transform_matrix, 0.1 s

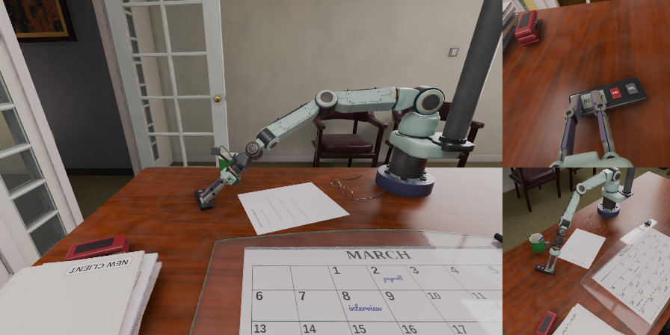R 658 138 31, 72 31 -62, 40 -92 0, 16. Camera 482 758 397, 6 -92 -40, -100 -5 -2
matrix: 0.571 0.396 0.719 0.658 0.250 -0.918 0.308 0.138 0.782 0.004 -0.624 0.031; gripper: 0.016

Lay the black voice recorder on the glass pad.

matrix: 0.504 0.593 0.628 0.621 0.378 -0.805 0.457 0.130 0.777 0.007 -0.630 0.029
